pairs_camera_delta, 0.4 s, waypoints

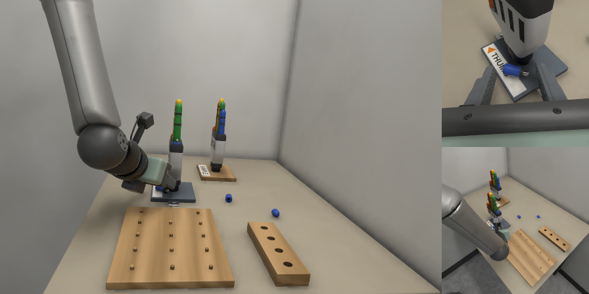R -138 76 738, 23 35 91, 94 15 -30, 52. Base. Camera 281, 10 -97 -20

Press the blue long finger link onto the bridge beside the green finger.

position x=+3 y=+13 z=+17 rotation rx=+0.0 ry=+0.1 rz=+0.0 | base forward=+0 left=+0 turn_left=+0.0
